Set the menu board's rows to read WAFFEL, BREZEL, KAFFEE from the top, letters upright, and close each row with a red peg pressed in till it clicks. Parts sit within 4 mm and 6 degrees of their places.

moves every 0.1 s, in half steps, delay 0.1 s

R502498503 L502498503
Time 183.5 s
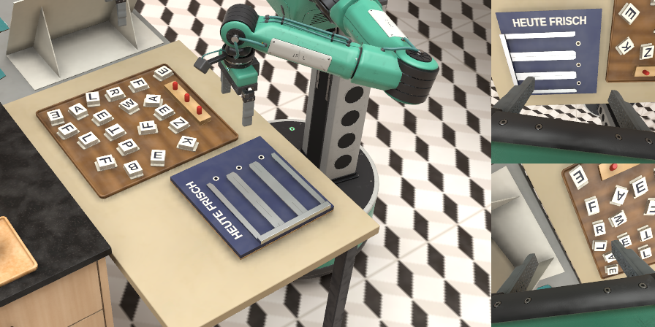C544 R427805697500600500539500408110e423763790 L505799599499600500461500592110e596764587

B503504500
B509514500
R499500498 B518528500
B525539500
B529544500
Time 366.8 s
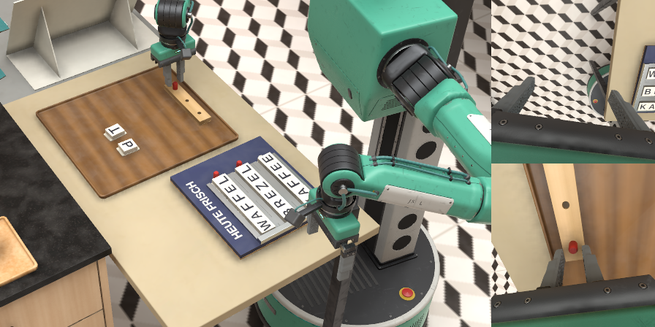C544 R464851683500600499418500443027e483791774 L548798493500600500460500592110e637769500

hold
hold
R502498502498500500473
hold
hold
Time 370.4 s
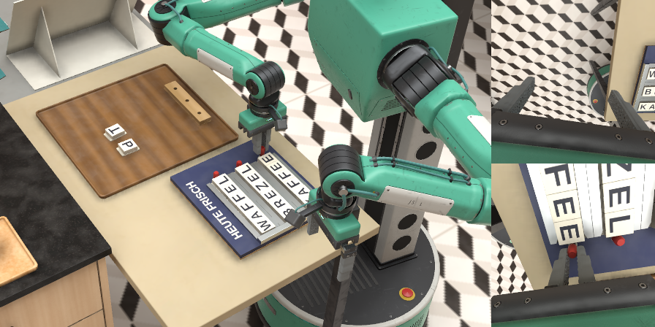C544 R522849617500600499418500443013e464805690 L548799493500600500460500592110e637769500

hold
hold
hold
R500506502
R500512502
R500514502
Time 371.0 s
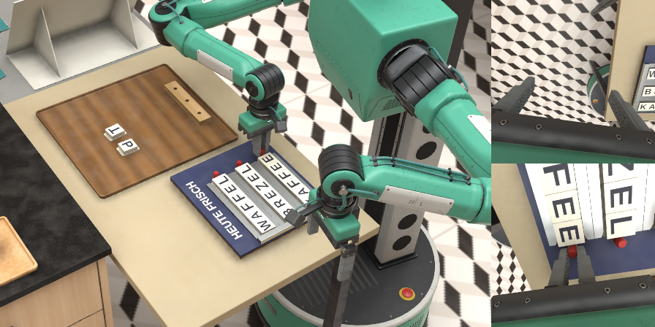C544 R522851617500600499418500443013e464806690 L548798493500600500460500592110e637769500

R500516502
R502520502
R502520502
hold
hold
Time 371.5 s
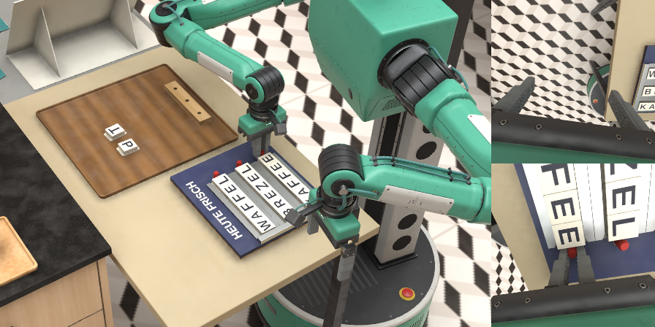C544 R522852617500600498418499443013e465807690 L548798493500600500460500592110e637769500

R500508502
R500504502
R500502502
hold
hold
R502498502
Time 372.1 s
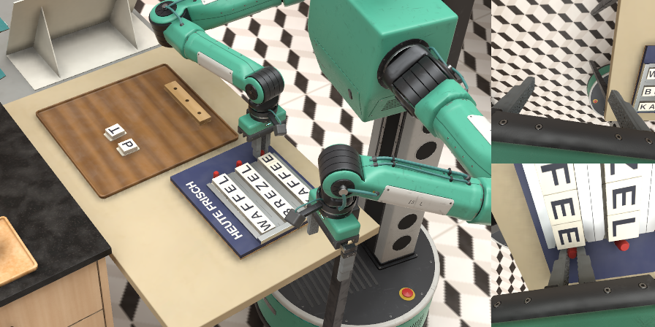C544 R522852617501600499418500443013e465807690 L548798493500600500460500592110e637769500

hold
hold
hold
R502498502500500500514
hold
hold
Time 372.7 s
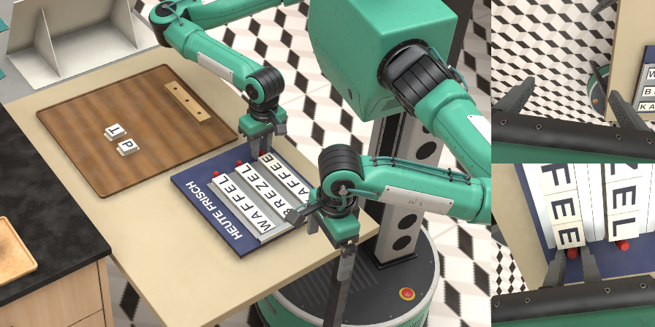C544 R522852617500600499418500443027e465807690 L548798493500600500460500592110e637769500

R500500502
hold
R500490502
R502478502
R502470502
R502472502
R500480502
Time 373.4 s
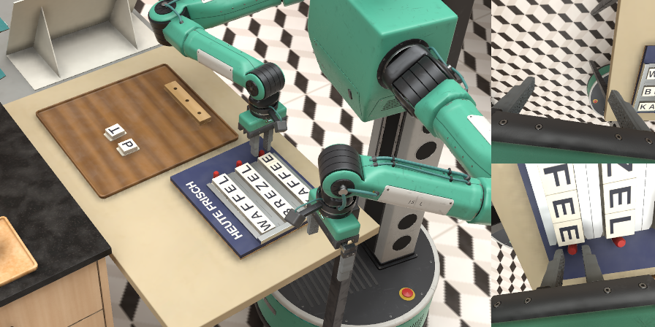C544 R522848617500600499418500443027e464804689 L548798493500600500460500592110e637769500

hold
hold
hold
R490488509
R477474518500500500540
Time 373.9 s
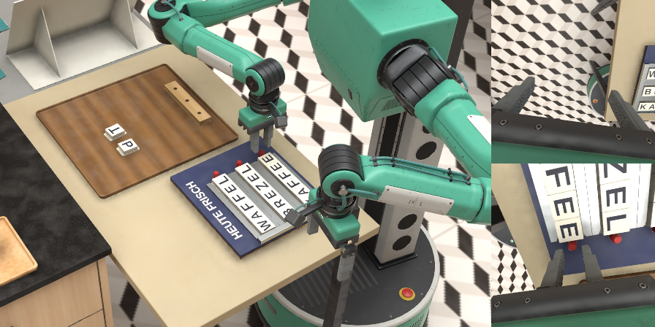C544 R521846617500600499418500443027e464803690 L548799493500600500460500592110e637769500

R454452531500500500540
R436438542500500500540
R425436546500500500540e481436578
R423442548500500500540e483428586
R423448548500500500521e492442584
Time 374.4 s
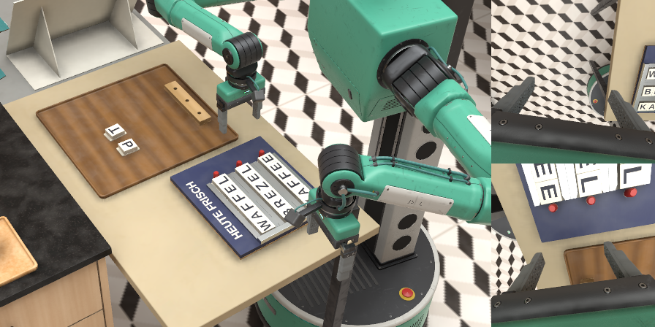C544 R504831627500600499418500443108e459789708 L548798493500600500460500592110e637769500

R425456546
R425464546
R423470548
R423478550
R429486547
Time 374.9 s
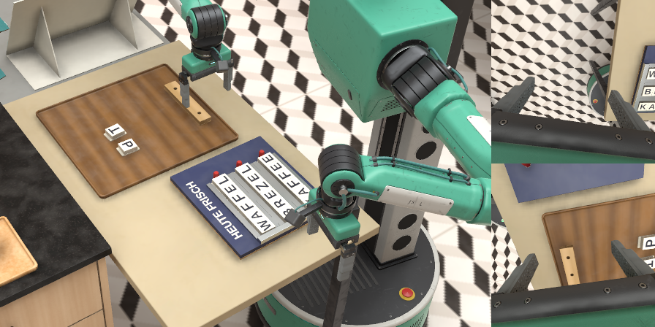C544 R484822639501600499418500443110e460784729 L548798493500600500460500592110e637770500

R445492535
R466496521
R486498510
hold
hold
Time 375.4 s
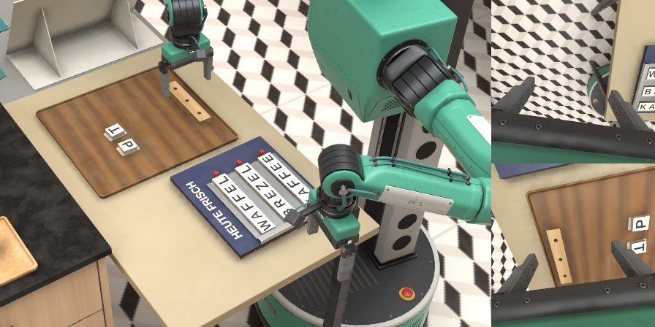C544 R475821644501600499418500443110e462783735 L548799493500600500460500592110e637770500

hold
hold
hold
hold
hold
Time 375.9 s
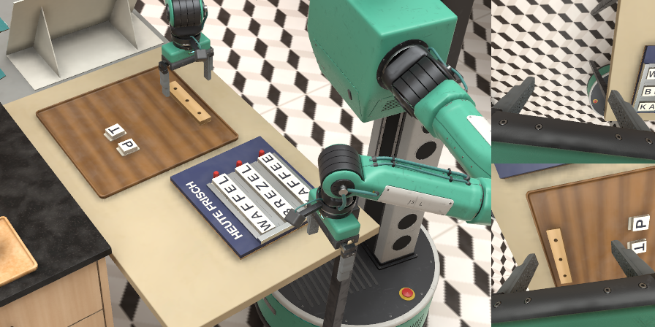C544 R475821644501600499418500443110e462783735 L548799493500600500460500592110e637770500

hold
hold
hold
hold
hold
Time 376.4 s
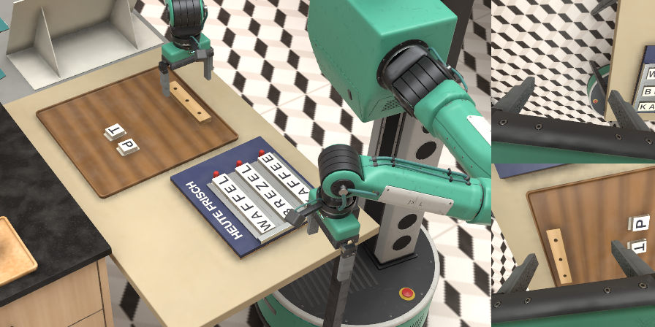C544 R475821644501600499418500443110e462783735 L548799493500600500460500592110e637770500

done
